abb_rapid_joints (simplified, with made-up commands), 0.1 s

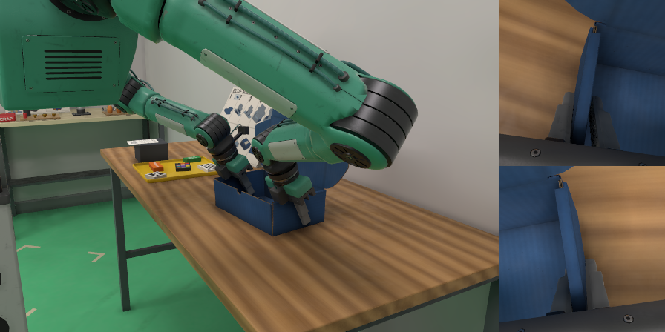R joints 52 36 -92 107 26 -71 82, 528 -126 25, 44 1 -90, 3 -100 0, 9. L joints 47 35 -88 108 18 -76 85, 529 114 32, 51 1 -86, 4 -100 1, 18. Torso joints 755. Base. Camera -100 -846 392, 54 81 -25, 83 -55 0
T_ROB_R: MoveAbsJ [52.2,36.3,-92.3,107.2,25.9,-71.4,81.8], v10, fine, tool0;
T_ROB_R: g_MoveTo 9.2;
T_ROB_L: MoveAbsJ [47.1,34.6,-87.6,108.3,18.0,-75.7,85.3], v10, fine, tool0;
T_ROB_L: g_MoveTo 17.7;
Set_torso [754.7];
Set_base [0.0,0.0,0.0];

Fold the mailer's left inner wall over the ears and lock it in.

T_ROB_R: MoveAbsJ [51.5,36.3,-92.7,106.7,24.2,-70.7,82.4], v40, fine, tool0;
T_ROB_R: g_MoveTo 6.5;
T_ROB_L: MoveAbsJ [47.7,34.3,-87.5,108.3,19.5,-77.4,84.3], v30, fine, tool0;
T_ROB_L: g_MoveTo 8.9;
Set_base [-0.1,0.0,0.0];
